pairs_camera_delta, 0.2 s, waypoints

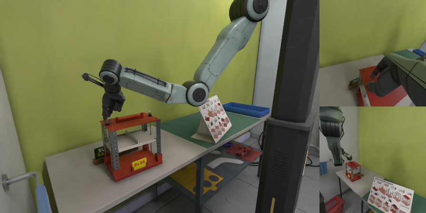R -248 41 785, -33 89 31, 18 -26 95, 7, tips 19 39 148, 21 76 150, 8 54 78, -14 51 69. Base. Camera 528, -2 -97 -24

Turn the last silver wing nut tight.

position x=+0 y=-1 z=+0 rotation rx=+0.0 ry=-0.4 rz=+0.0 grip=+3 thumb thumb_x=+0 thumb_y=-2 thumb_z=+0 index index_x=-1 index_y=+0 index_z=+0 middle middle_x=+0 middle_y=-1 middle_z=+7 ring ring_x=+0 ring_y=-3 ring_z=+8 | base forward=+0 left=+0 turn_left=+0.0
